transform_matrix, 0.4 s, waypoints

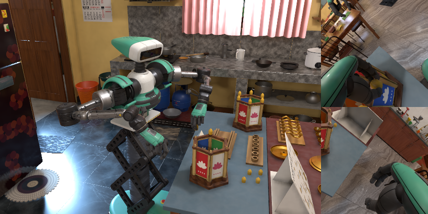R 397 -401 331, 0 0 -100, 96 26 0, 34, tips 15 22 124, 24 71 125, 6 71 125, -10 40 66, -21 39 60. L 372 41 267, 2 1 -100, -6 100 1, 16, tips 15 -30 125, 21 -62 126, 4 -62 126, -10 -40 66, -21 -39 59. Base. Camera 1003 -1281 1031, -50 76 -40, 84 54 -2
right matrix: -0.262 0.965 -0.004 0.397 0.965 0.262 -0.004 -0.401 -0.003 -0.004 -1.000 0.331; gripper: 0.034; thumb: 0.015 0.022 0.124; index: 0.024 0.071 0.125; middle: 0.006 0.071 0.125; ring: -0.010 0.040 0.066; little: -0.021 0.039 0.060
left matrix: -0.998 -0.056 0.022 0.372 -0.056 0.998 0.008 0.041 -0.022 0.007 -1.000 0.267; gripper: 0.016; thumb: 0.015 -0.030 0.125; index: 0.021 -0.062 0.126; middle: 0.004 -0.062 0.126; ring: -0.010 -0.040 0.066; little: -0.021 -0.039 0.059
base: 0.000 0.000 0.000

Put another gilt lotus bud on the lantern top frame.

right matrix: -0.262 0.965 -0.004 0.397 0.965 0.262 -0.003 -0.400 -0.002 -0.005 -1.000 0.331; gripper: 0.035; little: -0.021 0.039 0.059
left matrix: -0.986 -0.164 0.032 0.389 -0.164 0.986 0.004 -0.001 -0.032 -0.002 -0.999 0.273; gripper: 0.002; thumb: 0.014 -0.041 0.122; index: 0.021 -0.057 0.125; middle: 0.004 -0.057 0.125; ring: -0.010 -0.040 0.065; little: -0.021 -0.039 0.060
base: 0.000 0.000 -0.001
